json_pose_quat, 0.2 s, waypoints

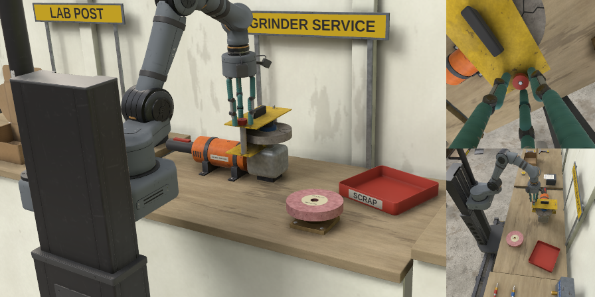R 554 -10 221, 0 1 -100, 17 -99 -1, 39. Camera -927 -972 753, 77 54 -33, 55 -83 -6
{"arm": {"position": [0.554, -0.010, 0.221], "rotation": [0.003, -0.996, -0.085, -0.002], "gripper": 0.039}}

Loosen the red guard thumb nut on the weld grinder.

{"arm": {"rotation": [-0.001, -0.996, -0.084, -0.002], "gripper": 0.024}}
